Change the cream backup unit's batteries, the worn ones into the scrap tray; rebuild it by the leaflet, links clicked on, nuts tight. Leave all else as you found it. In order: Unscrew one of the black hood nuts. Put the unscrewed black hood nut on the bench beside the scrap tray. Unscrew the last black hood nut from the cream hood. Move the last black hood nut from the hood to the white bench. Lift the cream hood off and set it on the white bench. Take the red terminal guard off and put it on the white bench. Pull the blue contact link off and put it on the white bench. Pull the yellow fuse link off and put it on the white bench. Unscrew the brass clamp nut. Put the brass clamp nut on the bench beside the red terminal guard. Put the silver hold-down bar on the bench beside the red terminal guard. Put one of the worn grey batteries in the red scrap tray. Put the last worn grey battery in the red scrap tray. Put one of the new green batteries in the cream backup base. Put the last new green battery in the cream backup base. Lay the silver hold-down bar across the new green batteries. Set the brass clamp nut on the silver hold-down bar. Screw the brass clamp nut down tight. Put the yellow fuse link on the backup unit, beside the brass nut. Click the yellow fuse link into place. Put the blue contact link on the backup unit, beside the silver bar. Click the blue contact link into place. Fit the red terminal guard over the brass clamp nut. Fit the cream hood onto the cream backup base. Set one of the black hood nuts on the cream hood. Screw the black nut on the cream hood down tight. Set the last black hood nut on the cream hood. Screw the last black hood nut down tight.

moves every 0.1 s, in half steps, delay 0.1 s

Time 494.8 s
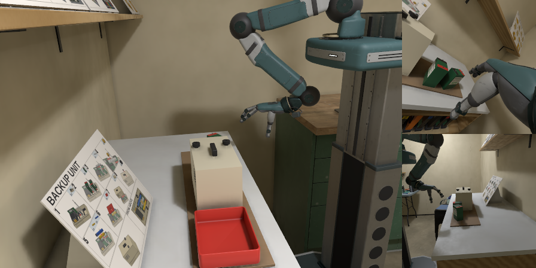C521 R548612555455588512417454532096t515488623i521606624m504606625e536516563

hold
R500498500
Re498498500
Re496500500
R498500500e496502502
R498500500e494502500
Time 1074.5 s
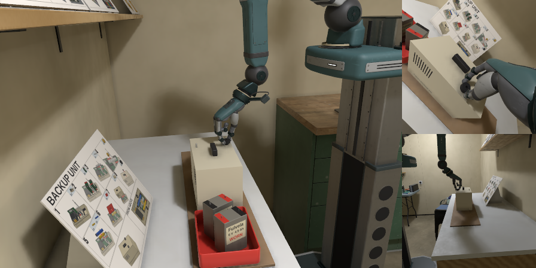C521 R516603503500600500404500472004t505534625i525562625m507545569e547463516

Rt513511496i494489496
Rt512513496i495488496
Ri496487496
Rt506501500i497500500
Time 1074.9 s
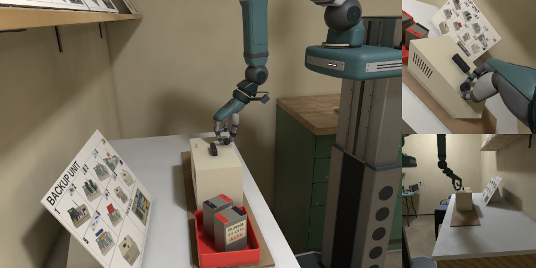C521 R516603503500600500404500472009t512531625i517565626m507545569e547463516

Rt504498500i498502500
Rt503496499i499504499
Rt500497499i501503499
Rt493499500i507501500
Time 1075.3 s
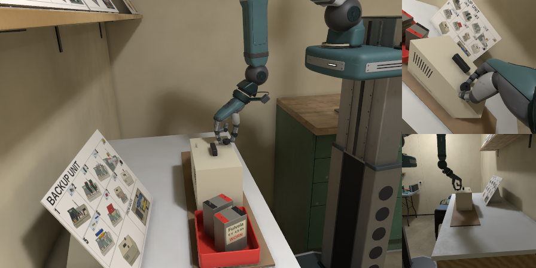C521 R516603503500600500404500472014t517528625i515569625m507545569e547463516

Rt486503500i513497500
Rt484507500i514493500
Rt490508500i509492500
Rt499510499i501491499
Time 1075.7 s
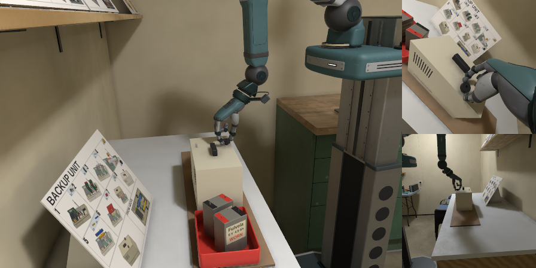C521 R516603503500600500404500472009t501531625i529565625m507545569e547463516

Rt508512499i495488498
Rt510513498i493487496
Rt511508499i494490497
Rt512507499i495491497
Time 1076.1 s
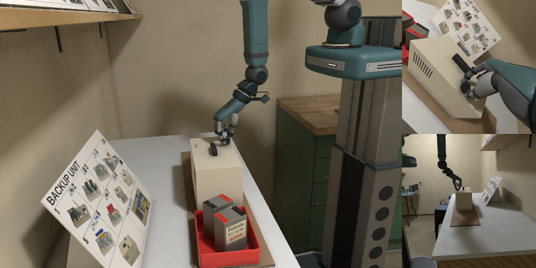C521 R516603503500600500404500472000t502537624i528560625m507545569e547463516

Rt512508498i494491496
Rt512509497i494491496
Rt512510497i494490496
Rt511511496i494489496
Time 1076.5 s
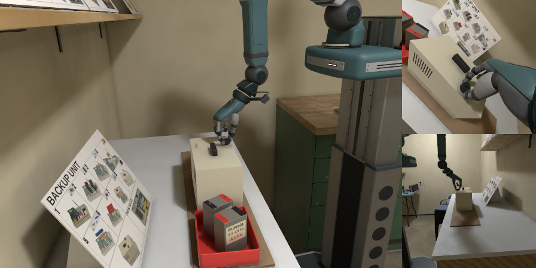C521 R516603503500600500404500472005t507534625i524563626m507545569e547463516

Rt511512496i495488496
Rt510513495i496488496
hold
Rt503499500i497501500
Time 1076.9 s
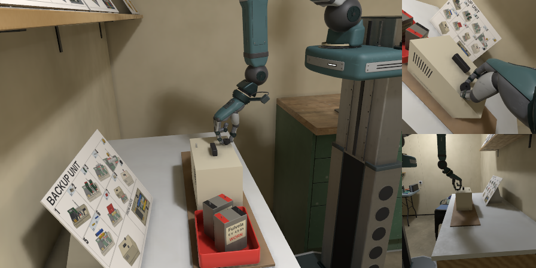C521 R516604503500600500404500472008t515531625i516565625m507545569e547463516

Rt502496500i498504500
Rt501496500i499505500
Rt496497500i505503500
Rt489501500i511499500
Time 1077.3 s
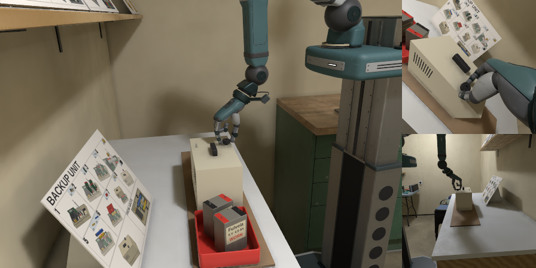C521 R516603503500600500404500472014t517528625i515569625m507545569e547463516

Rt484505500i514495500
Rt487508500i512493500
Rt495509499i504492499
Rt505512499i497489498
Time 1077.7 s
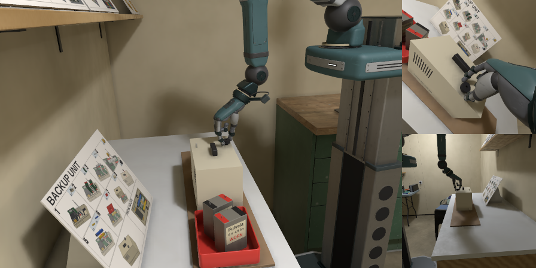C521 R516603503500600500404500472007t500532625i531564626m507545569e547463516

Rt510513498i493487496
Rt511508499i494490497
Rt511507499i495491497
Ri495491497
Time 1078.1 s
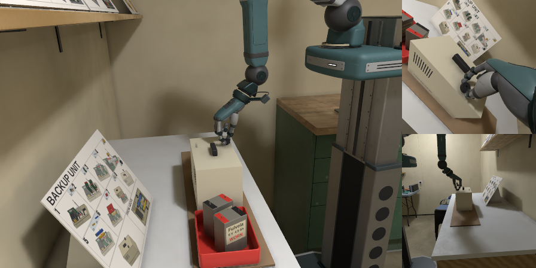C521 R516603503500600500404500472001t503537625i527560625m507545569e547463516

Rt511508498i495491497
Rt512509497i494491496
Rt513510496i494490496
Ri494489496
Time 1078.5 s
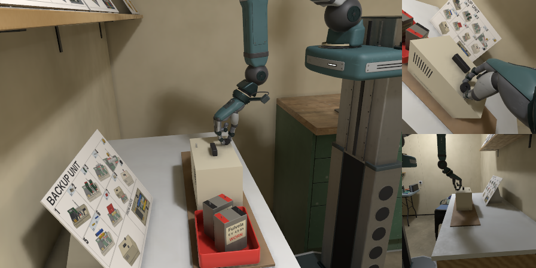C521 R516603503500600500404500472005t507534625i523563626m507545569e547463516

Rt511513496i495488496
Rt510514495
Rt504500500i497501500
Rt503497499i499503500
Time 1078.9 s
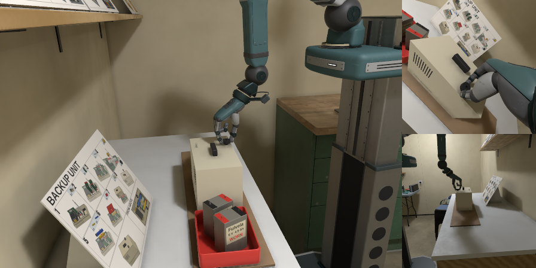C521 R516603503500600500404500472009t515531625i516565625m507545569e547463516

Rt502496500i499504500
Rt498497499i502503499
Rt491499500i508501500
Rt485504500i513497500
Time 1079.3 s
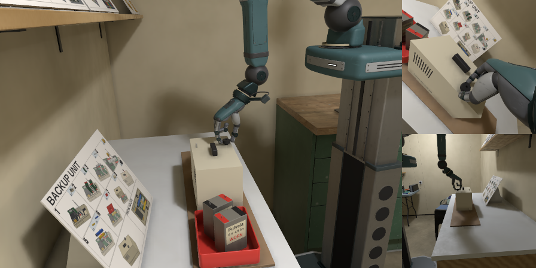C521 R516603503500600500404500472015t515527624i516569625m507545569e547463516

Rt485507500i514493500
Rt492509500i508492500
Rt501510499i500490498
Rt509513498i494488497
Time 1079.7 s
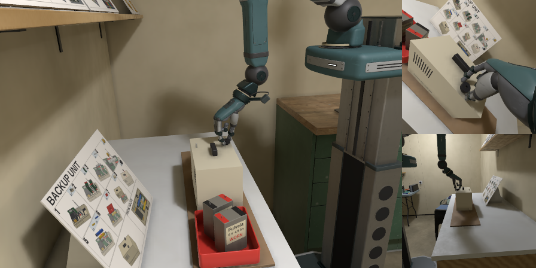C521 R516603503500600500404500472004t500534625i531562625m507545569e547463516

Rt510512498i493488496
Rt511508499i494491497
hold
Rt512508498i495491497
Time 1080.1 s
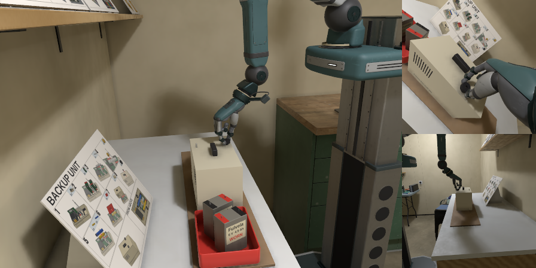C521 R516603503500600500404500472001t503537624i527561625m507545569e547463516

Rt512509497i494491496
Rt513509497i493490496
Rt513511496i493489496
Rt512512496i494488496
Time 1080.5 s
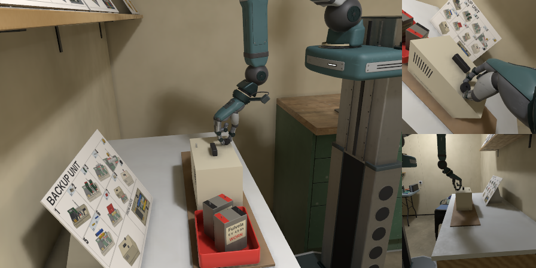C521 R516603503500600500404500472007t508532625i522564626m507545569e547463516

Rt511514495
hold
Rt504499500i499502500
Rt502496500i499505500
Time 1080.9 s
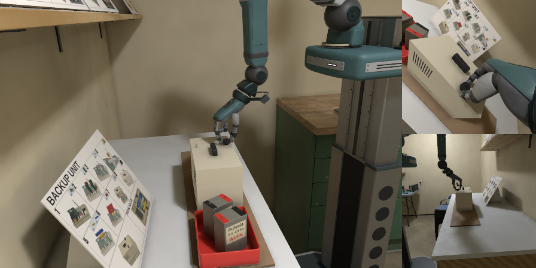C521 R516604503500600500404500472009t515531625i515565625m507545569e547463516

Rt500496500i500504500
Rt495498500i506502500
Rt488502500i512498500
Rt485506500i515494500
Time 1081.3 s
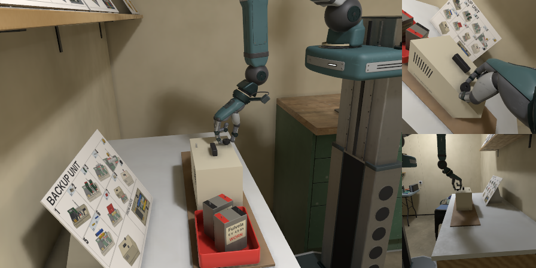C521 R516603503500600500404500472015t513527625i518570626m507545569e547463516

Rt488508499i510492499
Rt497510499i503491499
Rt506512499i496489498
Rt510513499i493487497
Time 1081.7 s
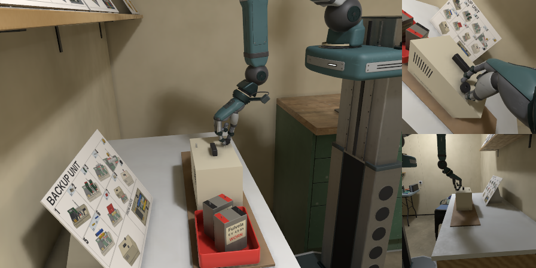C521 R516603503500600500404500472002t501536624i530561625m507545569e547463516

Rt511508499i494491497
Rt511507499
Rt511508498i494491496
Rt511509497
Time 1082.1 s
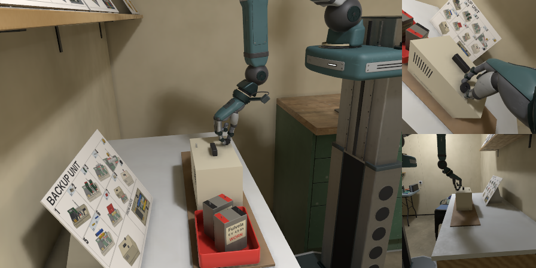C521 R516603503500600500404500472002t504536625i527561626m507545569e547463516

Rt512510497i494490496
Rt512511496i494489496
Ri494489496
Rt510513496i495488496
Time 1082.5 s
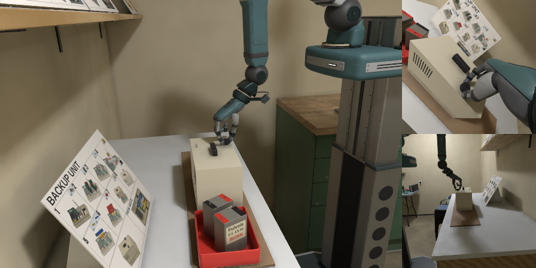C521 R516603503500600500404500472007t511532625i521564626m507545569e547463516

Rt508514495
Rt504499499i498501500
Rt502496499i499504500
Rt501496500i499504500
